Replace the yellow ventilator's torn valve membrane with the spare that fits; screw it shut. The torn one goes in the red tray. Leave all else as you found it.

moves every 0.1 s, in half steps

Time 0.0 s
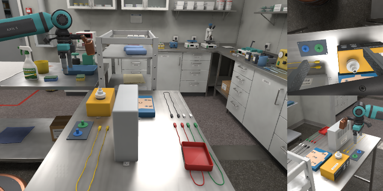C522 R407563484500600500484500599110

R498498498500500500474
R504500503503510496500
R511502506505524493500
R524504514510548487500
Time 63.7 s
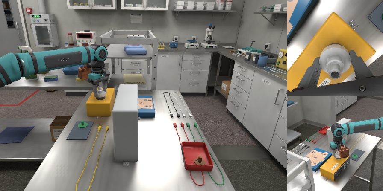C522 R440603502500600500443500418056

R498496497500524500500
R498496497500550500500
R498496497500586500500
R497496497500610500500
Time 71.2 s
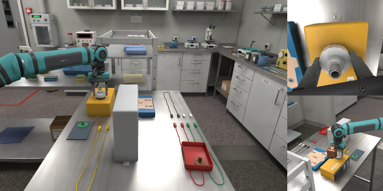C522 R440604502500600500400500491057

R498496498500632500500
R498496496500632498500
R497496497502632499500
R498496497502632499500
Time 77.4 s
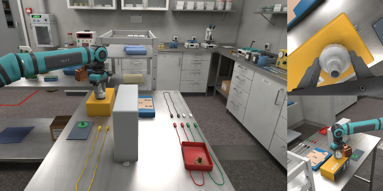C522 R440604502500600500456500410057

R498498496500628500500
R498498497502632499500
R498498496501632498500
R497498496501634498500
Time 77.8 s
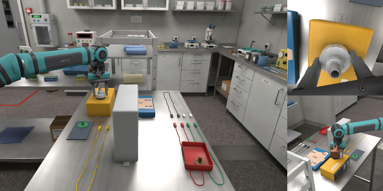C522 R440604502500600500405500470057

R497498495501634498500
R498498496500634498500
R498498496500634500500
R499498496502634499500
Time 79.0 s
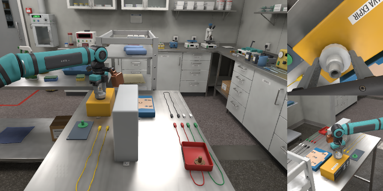C522 R441604502501600500548500588057

R496496497500568500500
R496496498500558500500
R497496497500548500500
R497496497500540500500
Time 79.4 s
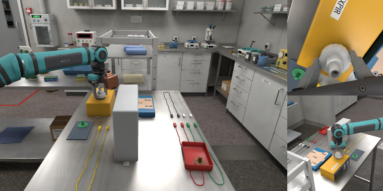C522 R440604501500600500577500564057

R497496497500530500500
R497496498500520500500
R500496497500498500500
hold
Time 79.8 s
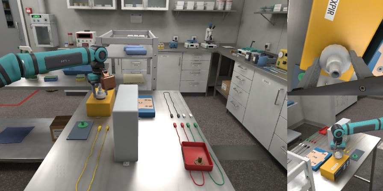C522 R440604502500600499583500556057

hold
hold
hold
R498496496500496500525
R498492496
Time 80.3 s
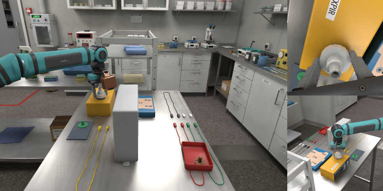C522 R440604502500600500582500557058

R498474496
R497450498503496500500
R495416494505484496500
R489394487510468490500
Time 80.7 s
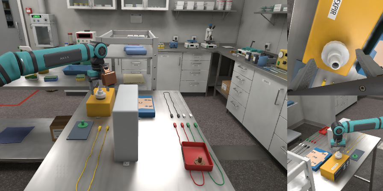C522 R440597501501600501579499561082

R485398481516448482500
R478416476518434476500
R478434471519426471500
R476446473516428468500
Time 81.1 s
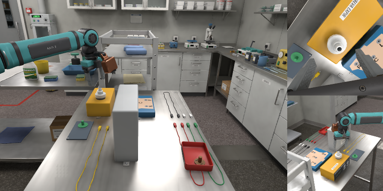C522 R437581498511599513550483585082

R482458478511442472500
R487468484508458479500
R493482492505478488500
hold
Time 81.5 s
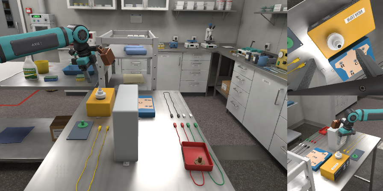C522 R435575495520595523520473594082

hold
R497496496500500500500
R497496496
hold
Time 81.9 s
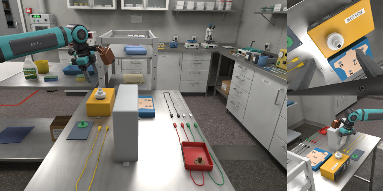C522 R435575495520595523519473594082

hold
hold
hold
hold
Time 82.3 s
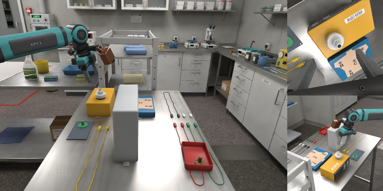C522 R435575495520595523519473594082

done
